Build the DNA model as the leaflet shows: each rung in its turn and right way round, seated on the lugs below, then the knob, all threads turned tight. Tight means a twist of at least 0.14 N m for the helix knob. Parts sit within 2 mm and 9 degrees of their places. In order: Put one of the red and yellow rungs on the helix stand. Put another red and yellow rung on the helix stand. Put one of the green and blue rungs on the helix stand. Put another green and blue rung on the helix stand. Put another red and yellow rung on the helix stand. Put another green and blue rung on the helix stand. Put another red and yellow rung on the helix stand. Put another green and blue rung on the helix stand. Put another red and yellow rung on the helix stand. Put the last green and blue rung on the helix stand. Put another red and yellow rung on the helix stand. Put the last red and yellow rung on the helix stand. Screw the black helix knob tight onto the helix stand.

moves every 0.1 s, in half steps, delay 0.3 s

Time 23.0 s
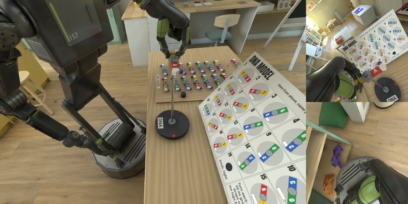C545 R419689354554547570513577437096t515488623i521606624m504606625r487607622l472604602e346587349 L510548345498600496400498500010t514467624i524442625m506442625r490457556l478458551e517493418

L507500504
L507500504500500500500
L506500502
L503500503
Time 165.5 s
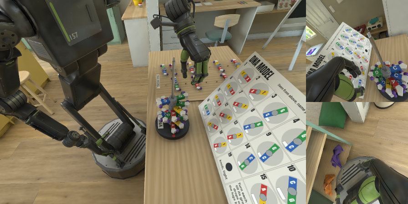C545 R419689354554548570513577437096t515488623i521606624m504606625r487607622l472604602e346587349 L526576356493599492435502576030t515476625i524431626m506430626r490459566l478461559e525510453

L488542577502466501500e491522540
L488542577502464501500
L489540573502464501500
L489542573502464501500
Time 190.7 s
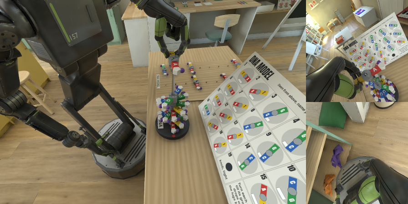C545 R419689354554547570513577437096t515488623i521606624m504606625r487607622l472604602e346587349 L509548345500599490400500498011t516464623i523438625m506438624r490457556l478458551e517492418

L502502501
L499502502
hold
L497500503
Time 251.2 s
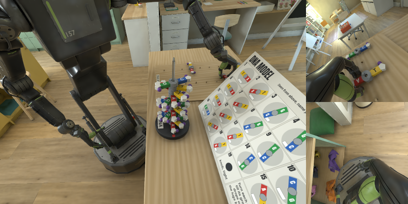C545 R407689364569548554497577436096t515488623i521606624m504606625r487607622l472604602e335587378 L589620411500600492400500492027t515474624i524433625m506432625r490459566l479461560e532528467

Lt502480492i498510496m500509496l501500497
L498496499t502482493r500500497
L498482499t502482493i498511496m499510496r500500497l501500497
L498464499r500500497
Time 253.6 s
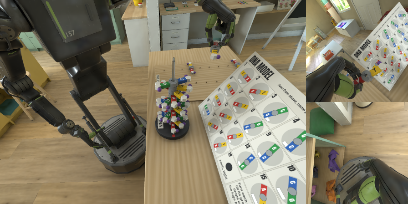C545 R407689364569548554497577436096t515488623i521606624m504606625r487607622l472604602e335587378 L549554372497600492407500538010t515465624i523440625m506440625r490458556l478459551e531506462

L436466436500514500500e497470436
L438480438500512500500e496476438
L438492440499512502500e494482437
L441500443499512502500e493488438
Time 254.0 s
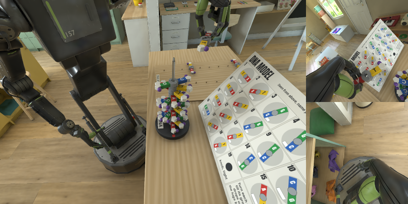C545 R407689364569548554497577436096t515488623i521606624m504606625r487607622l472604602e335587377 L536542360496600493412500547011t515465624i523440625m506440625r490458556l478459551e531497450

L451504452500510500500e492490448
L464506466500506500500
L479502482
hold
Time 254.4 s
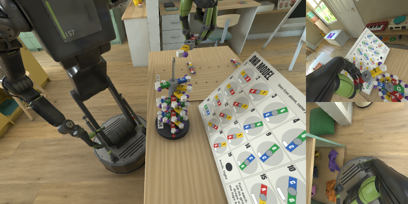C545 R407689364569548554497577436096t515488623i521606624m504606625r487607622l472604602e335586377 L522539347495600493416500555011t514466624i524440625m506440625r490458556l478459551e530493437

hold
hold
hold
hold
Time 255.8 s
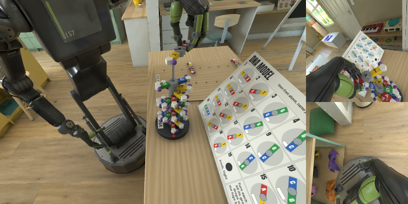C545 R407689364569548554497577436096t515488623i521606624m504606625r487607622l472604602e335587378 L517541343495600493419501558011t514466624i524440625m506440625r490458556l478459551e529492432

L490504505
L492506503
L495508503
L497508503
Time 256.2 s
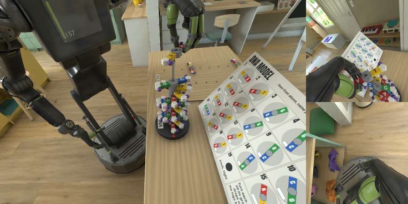C545 R407689364569548554497577436096t515488623i521606624m504606625r487607622l472604602e335587378 L515542343496599491419502559011t514466624i524440625m506440625r490458556l478459551e530493433

L499510502
L499510502
L499508502
L502506501
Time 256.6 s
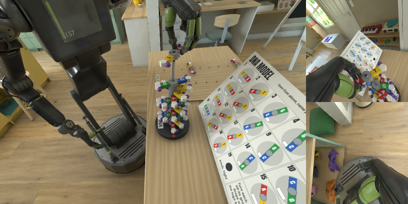C545 R407689364569548554497577436096t515488623i521606624m504606625r487607622l472604602e335587378 L514544344496599491419502559011t514466624i524440625m506440625r490458556l478459551e530493433

L502504501
L500502503
L500502503
L500502500
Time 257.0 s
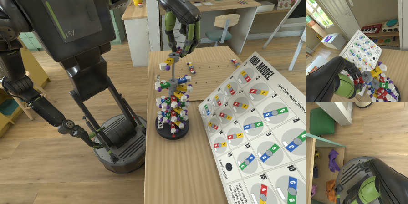C545 R407689364569548554497577436096t515488623i521606624m504606625r487607622l472604602e335587378 L514546344496599491419502559011t514466624i524440625m506440625r490458556l478459551e530495433

L500502497
L500502497
L500502497
L501502498
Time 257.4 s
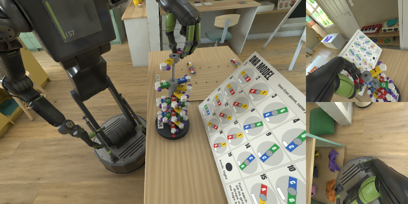C545 R407689364569548554497577436096t515488623i521606624m504606625r487607622l472604602e335587378 L514546344496599491419502559011t514466624i524440625m506440625r490458556l478459551e530495433

L502502501
L498502506
L493502508
L495502506
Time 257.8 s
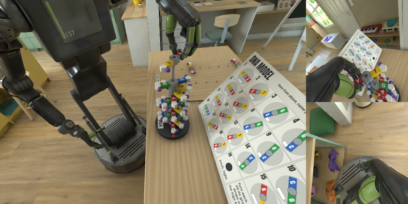C545 R407689364569548554497577436096t515488623i521606624m504606625r487607622l472604602e335587378 L514547344496599491419502559011t514466624i524440625m506440625r490458556l478459551e530495432

L497502503
L503502500
L505502497
L504502498
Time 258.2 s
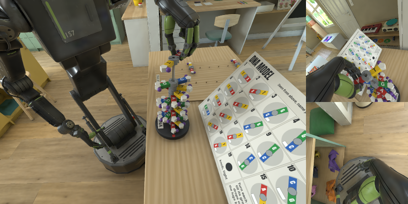C545 R407689364569548554497577436096t515488623i521606624m504606625r487607622l472604602e335587378 L514548344496599490419502559011t515466624i524440625m506440625r490458556l478459551e531496432

L502502501
L500502503
L499502502
hold
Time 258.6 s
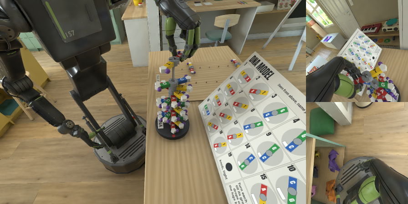C545 R407689364569548554497577436096t515488623i521606624m504606625r487607622l472604602e335587378 L514549344496599491419502559011t514466624i524440625m506440625r490458556l478459551e531496432

hold
L499500502
L500514503498502499500e500502500
L502530501e505508504
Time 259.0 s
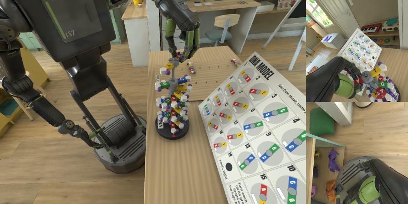C545 R407689364569548554497577436096t515488623i521606624m504606625r487607622l472604602e335587378 L514549344496599491419502559011t514466624i524440625m506440625r490458556l478459551e531496432

L500540500497504497500
L500544500
L500538500498504499500
L499528502498502499500
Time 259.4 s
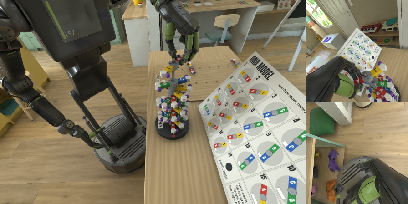C545 R407689364570547554497577436096t515488623i521606624m504606625r487607622l472604602e335587377 L514552344496599490420503560011t515466624i524440625m506440625r490458556l478459551e531497432

L499518502498498499500
L499510502498496499500
L497506503500492500500
L497504503500488500500
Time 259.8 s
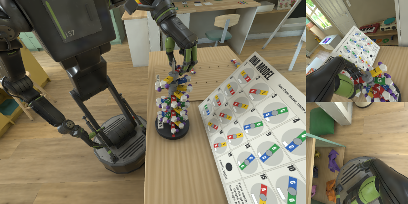C545 R407689364569548554497577436096t515488623i521606624m504606625r487607622l472604602e335587377 L514561344498599489421505561011t514466624i524440625m506440625r490458556l478459551e532502431

L497502503500488500500
L499500502500492500500
L500500500500502500500
L503498500501510498500
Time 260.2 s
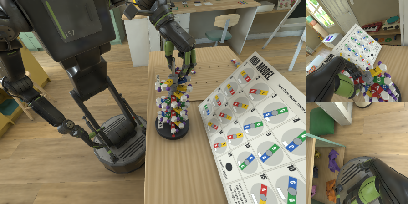C545 R407689364569548554497577436096t515488623i521606624m504606625r487607622l472604602e335587377 L514563344498599488418505557011t514466624i524440625m506440625r490458556l478459551e532503430

hold
L502498501500504500500
hold
hold
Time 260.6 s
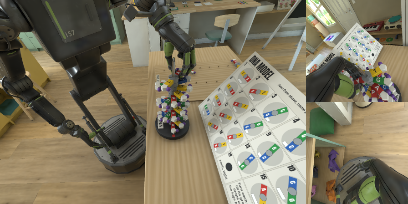C545 R407689364569548554497577436096t515488623i521606624m504606625r487607622l472604602e335587377 L514563344499599489418506557011t514466624i524440625m506440625r490458556l478459551e532503429

Lt502485495i499507498m500507497
Lt501495499i500502499m500503499
Lt500501500i500499500m500499500
Lt500503500i500497500m500497500
Li500497500m500497500
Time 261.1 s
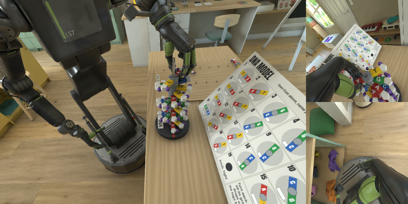C545 R407689364569548554497577436096t515488623i521606624m504606625r487607622l472604602e335587377 L514563344499599489419505558011t515466624i524440625m506440625r490458556l478459551e532503430

hold
Lt500501500r500501502l500501501
Lt500501500i500499500r500501504l500501503
L499496502t500506500i500495500m500495500r500501503l501503504
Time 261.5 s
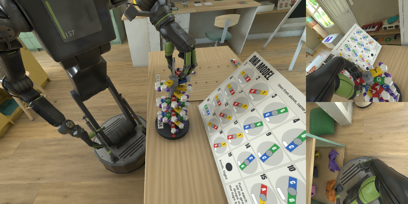C545 R407689364569548554497577436096t515488623i521606624m504606625r487607622l472604602e335587377 L514563344499599489419505558017t515469624i524437625m506436625r490458556l478459551e532503430

L500478503r500501506l501501505
L505458510m500496500e497476519
L516444524500496500500r500500504l500500503e497472534
L531446543500492500500r500500502e498478554
L553468557502488501500r500500502l500500502e502496571
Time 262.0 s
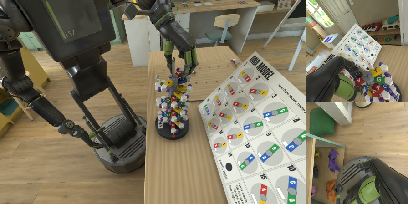C545 R407689364569548554497577436096t515488623i521606624m504606625r487607622l472604602e335587377 L514561344499599489419505558026t514474624i524433625m506432625r490459561l479461555e532502431

L574496565502486501500e505518579
L584524562502486501500e505530576
L586542557502486501500e502534568
L584548552502486501500e498534560
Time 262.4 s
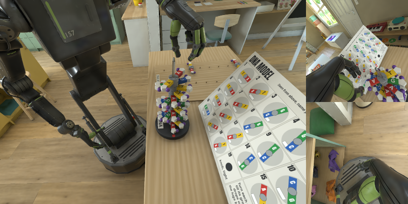C545 R407689364569547554497577436096t515488623i521606624m504606625r487607622l472604602e335587378 L521552352499599489416505554029t514475624i524431625m506431625r490460565l478461559e532498442

L583548551500486500500e497534556
L581548553500488500500e495534549
L583550554500488500500e492526546
L584550552500486500500e492524536
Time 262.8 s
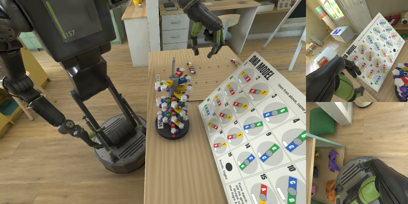C545 R407689364569548554497577436096t515488623i521606624m504606625r487607622l472604602e335587378 L540559365499599490411504545029t514475624i524431625m506431625r490460566l478461559e533505456

L583548551501486498500
L583548551503486500500
L581548553502486501500
L583548551500486500500
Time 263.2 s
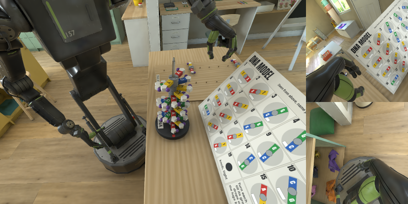C545 R407689364569548554497577436096t515488623i521606624m504606625r487607622l472604602e335587377 L558570376499599489407503536029t514475624i524431625m506431625r490460566l478461560e531511466

L581548553500486500500
L580546551500486500500e502510494
L581546550500486500500
L583546548501486498500
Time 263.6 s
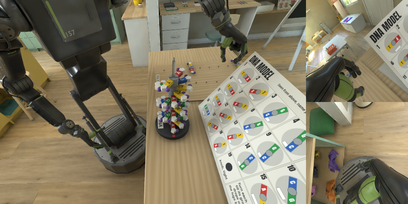C545 R407689364569548554497577436096t515488623i521606624m504606625r487607622l472604602e335586377 L576581387499600490404502527029t514475624i524431625m506431625r490460566l478461560e531516470

L581548550501486498500
L578548550500486500500
L575550547500486500500
L568548541500488500500
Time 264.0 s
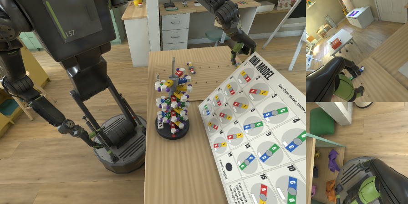C545 R407689364569548554497577436096t515488623i521606624m504606625r487607622l472604602e335587377 L594592398499600491401501517029t514475624i524431625m506431625r490460566l478461560e531519468

L558544534501490498500e510528453
L543536527501492498500
L530528518500494500500
L515516508
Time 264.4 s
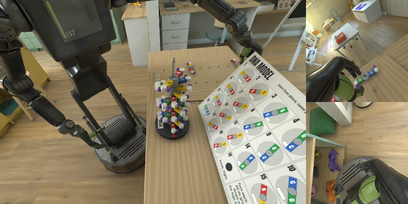C545 R407689364569548554497577436096t515488623i521606624m504606625r487607622l472604602e335587377 L611603408499600491400500507029t514475624i524431625m506431625r490460566l478461560e533525460

L504504501
L498498499500500497500
hold
hold
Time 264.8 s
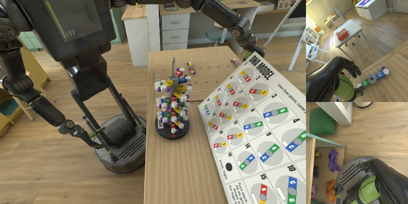C545 R407689364569548554497577436096t515488623i521606624m504606625r487607622l472604602e335586377 L618610413499600491400499503029t514475624i524431625m506431625r490460566l478461560e534530453

hold
hold
L497496497
hold
hold
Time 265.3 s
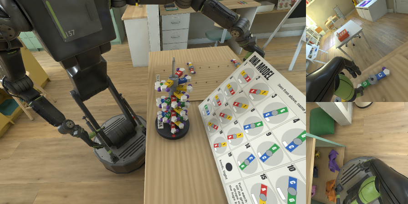C545 R407689364569548554497577436096t515488623i521606624m504606625r487607622l472604602e335586377 L619610413500600491400500503029t514475624i524431625m506431625r490460566l478461560e534530453

hold
L497516497
L498534496502502501500
L498536496
L498530496500502500500
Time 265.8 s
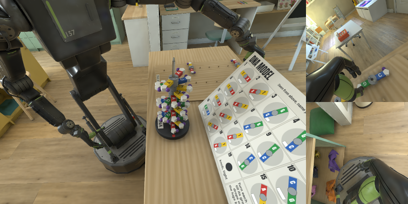C545 R407689364569548554497577436096t515488623i521606624m504606625r487607622l472604602e335586377 L619610412500600491400500503029t514475624i524431625m506431625r490460566l478461560e534531453

L498526499
L498522499
L497510500
hold
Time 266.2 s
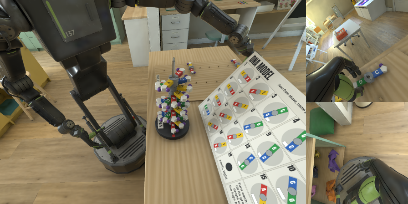C545 R407689364569548554497577436096t515488623i521606624m504606625r487607622l472604602e335586377 L618618412499600491400499504029t514475624i524431625m506431625r490460566l478461560e534537449

L497498500
Lt501495500i500506500m500505500
Lt501489500i500512500m500511500
Lt500491500i500508500m500509500
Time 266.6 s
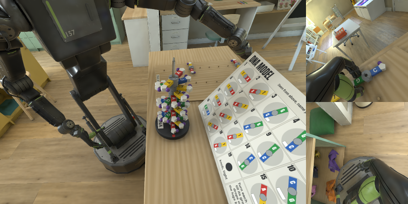C545 R407689364569548554497577436096t515488623i521606624m504606625r487607622l472604602e335586377 L618621412499600491400500504029t514475624i524431625m506431625r490460566l478461560e533538448

Lt500495499i499503499m500502499r500500499
Lt501488496i498505498m500503498r500500497l501500498
Lt502481493i498509496m500507496
L498494499i498510496r500500497l501500497
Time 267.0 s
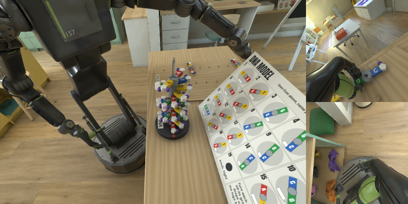C545 R407689364569548554497577436096t515488623i521606624m504606625r487607622l472604602e335586377 L618621412499600491400500504013t515468625i525440626m506439625r490460566l478461560e533538448

L498480499t502482493i498511496m499509496r500500497
L497460497t502483494m499509497r500500497l501500498
L487436497r500500497l500500498
L473422492l500500498e501436551
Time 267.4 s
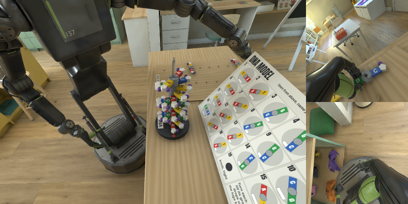C545 R407689364569548554497577436096t515488623i521606624m504606625r487607622l472604602e335586377 L618621412499600491400500504011t515465623i524440625m507439624r490460563l479461557e533538448

L446422482t503482494r500499497l500500498
L423430473
L411436468i499510497r500499498l500499498
L410440466499498502500
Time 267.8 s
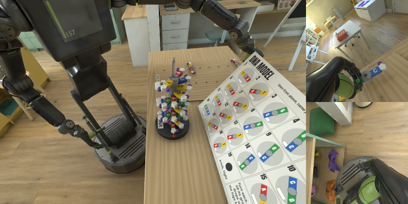C545 R407689364569548554497577436096t515488623i521606624m504606625r487607622l472604602e335586377 L615607410500600491400500504011t515466624i523440625m506440624r490460559l479461554e534525459

L411442465
L411442465t502482493r499499499l500499499e488480529
L411440462502500501500e491478519
L412440460502498501500e495478509
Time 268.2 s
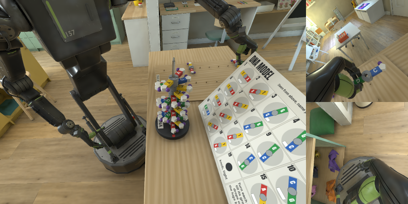C545 R407689364569548554497577436096t515488623i521606624m504606625r487607622l472604602e335586377 L596594404500600491400501503011t515466624i524440625m506440625r490459557l479460552e531519470

L415440457
L416438456
L419436450500500503500
L421434447
